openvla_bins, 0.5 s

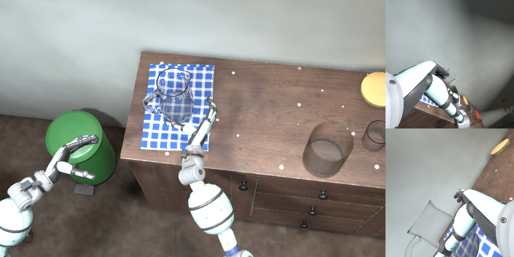R -19 -63 1680, -53 -73 42, 84 -50 20, 96, tips 17 -31 112, 21 127 110, 3 124 114, -13 128 107. L -284 81 1502, 100 -4 0, 4 90 -42, 96, tips 15 12 123, 21 -106 124, 4 -106 125, -13 -107 122. Camera 2473, -5 -38 -92

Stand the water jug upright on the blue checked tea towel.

150 148 80 128 128 128 255 126 128 128 128 127 130 128 128 128 128 126 129 128 128 128 128 128 128 255 128 128 128 128 128 128 128 128 128 128 128 128
